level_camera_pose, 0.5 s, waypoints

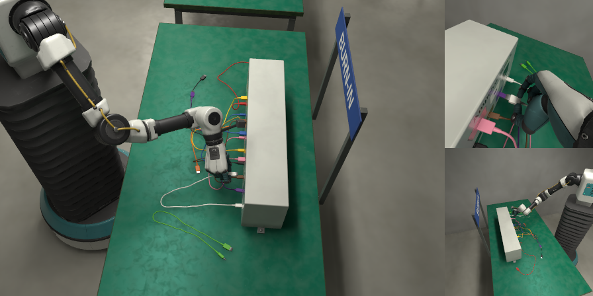R 63 1242 754, 36 93 -3, -11 1 -99, 4, tips 17 32 106, 20 58 109, 7 45 62, -10 43 56, -22 42 51. Base. Camera 1344, 3 82 57, 100 -3 0
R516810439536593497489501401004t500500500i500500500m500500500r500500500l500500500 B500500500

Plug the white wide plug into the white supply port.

R521810438544590495484503401000t501503497i500490494m500500501l501499500
